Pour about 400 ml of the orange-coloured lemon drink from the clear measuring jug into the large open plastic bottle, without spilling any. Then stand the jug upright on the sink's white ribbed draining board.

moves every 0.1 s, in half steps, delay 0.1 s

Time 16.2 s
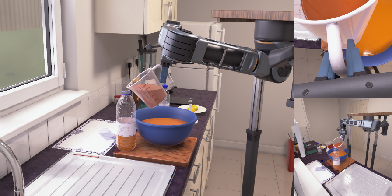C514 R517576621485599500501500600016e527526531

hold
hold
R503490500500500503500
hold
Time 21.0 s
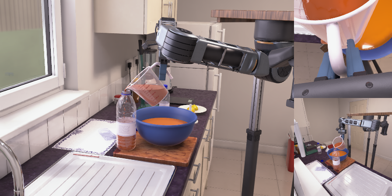C514 R517573621493600500501500600016e527526532

hold
R501490501500500500500
hold
hold
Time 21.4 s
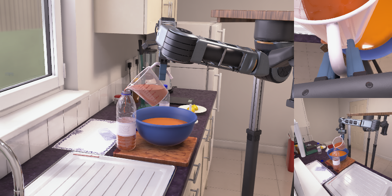C514 R517573621494600500501500600016e527526532

hold
hold
R503490500
hold
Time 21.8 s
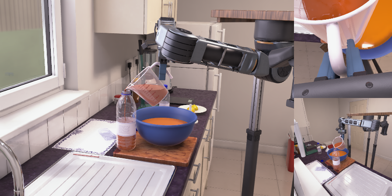C514 R517573621494600500501500600016e527526532

hold
hold
R501492501500500500500
hold
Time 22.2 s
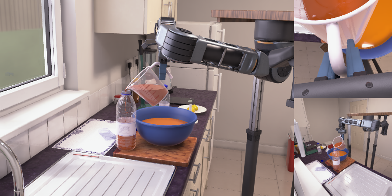C514 R517573621494600500501500600016e527526532

R503490500
R503490500
hold
hold
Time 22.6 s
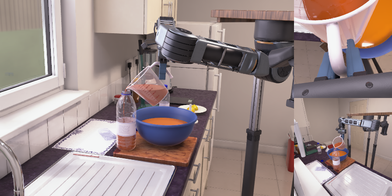C514 R517573621496600500501500600016e527526532

hold
hold
R501490499
R501490499500500500500
